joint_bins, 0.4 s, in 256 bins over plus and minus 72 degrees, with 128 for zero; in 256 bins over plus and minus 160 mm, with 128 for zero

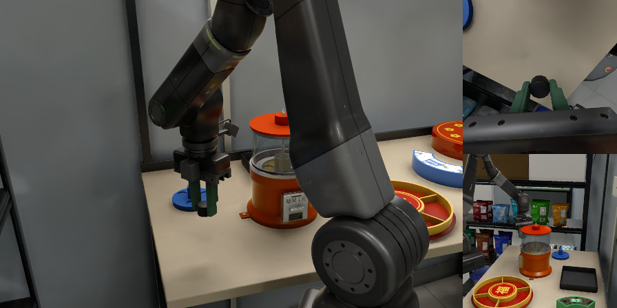R joints 20 28 105 0 47 -94, 398 -196 913, 0 0 -100, -96 28 0, 31. Torso joints 437. Camera 35 536 1364, 35 -86 -38, -93 -37 -3

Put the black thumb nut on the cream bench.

116 143 133 128 108 150 1 128
